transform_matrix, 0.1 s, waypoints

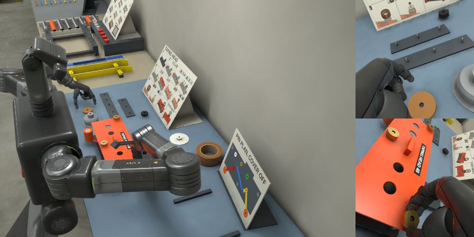R 297 40 112, 0 0 -100, 14 99 0, 19, tips 9 30 123, 25 63 125, 6 64 125, -10 43 56, -22 42 51. L 201 658 43, 3 -34 -94, -100 -8 0, 55, tips 15 1 124, 15 -94 125, 6 -43 75, -10 -40 66, -22 -39 60. Base. Camera 11 -1030 1063, 32 76 -56, 92 -39 1
right matrix: -0.991 0.135 0.004 0.297 0.135 0.991 0.000 0.040 -0.004 0.001 -1.000 0.112; gripper: 0.019; thumb: 0.009 0.030 0.123; index: 0.025 0.063 0.125; middle: 0.006 0.064 0.125; ring: -0.010 0.043 0.056; little: -0.022 0.042 0.051
left matrix: 0.073 -0.997 0.027 0.201 -0.938 -0.078 -0.338 0.658 0.339 -0.001 -0.941 0.043; gripper: 0.055; thumb: 0.015 0.001 0.124; index: 0.015 -0.094 0.125; middle: 0.006 -0.043 0.075; ring: -0.010 -0.040 0.066; little: -0.022 -0.039 0.060
base: 0.000 0.000 0.000

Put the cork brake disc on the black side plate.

right matrix: -0.989 0.145 0.000 0.296 0.145 0.989 -0.006 0.040 -0.001 -0.006 -1.000 0.113; gripper: 0.005; thumb: 0.027 0.059 0.111; index: 0.022 0.050 0.120; middle: 0.005 0.052 0.120; little: -0.022 0.042 0.050
left matrix: 0.073 -0.997 0.028 0.201 -0.938 -0.078 -0.339 0.659 0.340 -0.001 -0.941 0.043; index: 0.015 -0.094 0.126; ring: -0.010 -0.040 0.067; little: -0.021 -0.038 0.060
